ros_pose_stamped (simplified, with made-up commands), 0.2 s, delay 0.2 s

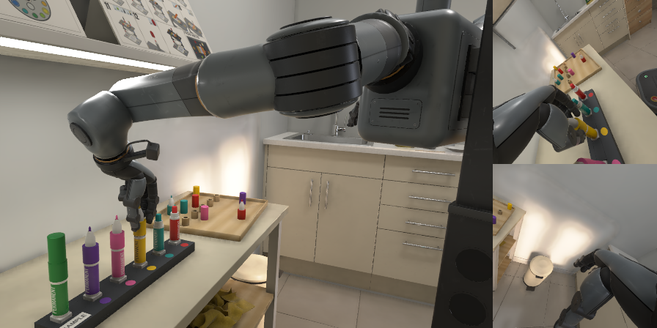R 380 -424 282, 0 -1 -100, 100 -1 0, 96, tips 17 -13 122, 29 106 123, 6 107 125, -18 107 121. L 369 494 118, -1 1 -100, -59 81 1, 25, tips 17 -26 123, 25 -68 124, 6 -67 124, -13 -42 57. Base. Camera -230 814 358, 69 -70 -18, -71 -71 4
right_pose: {position: {x: 0.3795, y: -0.4241, z: 0.2821}, orientation: {x: 0.710, y: 0.704, z: -0.002, w: 0.002}}
right_gripper: {position: 0.0960}
right_thumb: {thumb_x: 0.0168, thumb_y: -0.0127, thumb_z: 0.1219}
right_index: {index_x: 0.0291, index_y: 0.1060, index_z: 0.1235}
right_middle: {middle_x: 0.0056, middle_y: 0.1070, middle_z: 0.1246}
right_ring: {ring_x: -0.0180, ring_y: 0.1068, ring_z: 0.1211}
left_pose: {position: {x: 0.3688, y: 0.4941, z: 0.1180}, orientation: {x: 0.312, y: -0.950, z: -0.004, w: 0.003}}
left_gripper: {position: 0.0249}
left_thumb: {thumb_x: 0.0174, thumb_y: -0.0260, thumb_z: 0.1232}
left_index: {index_x: 0.0254, index_y: -0.0679, index_z: 0.1241}
left_middle: {middle_x: 0.0056, middle_y: -0.0670, middle_z: 0.1243}
left_ring: {ring_x: -0.0135, ring_y: -0.0419, ring_z: 0.0567}
base: {forward: 0.0000, left: 0.0000, turn_left: 0.000}

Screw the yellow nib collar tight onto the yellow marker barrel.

right_pose: {position: {x: 0.3799, y: -0.4245, z: 0.2819}, orientation: {x: 0.710, y: 0.704, z: -0.002, w: 0.002}}
left_pose: {position: {x: 0.3699, y: 0.4937, z: 0.1180}, orientation: {x: 0.646, y: -0.763, z: -0.004, w: 0.003}}
left_gripper: {position: 0.0278}
left_thumb: {thumb_x: 0.0174, thumb_y: -0.0246, thumb_z: 0.1231}
left_index: {index_x: 0.0255, index_y: -0.0694, index_z: 0.1241}
left_middle: {middle_x: 0.0056, middle_y: -0.0694, middle_z: 0.1243}
left_ring: {ring_x: -0.0133, ring_y: -0.0400, ring_z: 0.0652}
base: {forward: 0.0000, left: 0.0001, turn_left: 0.000}
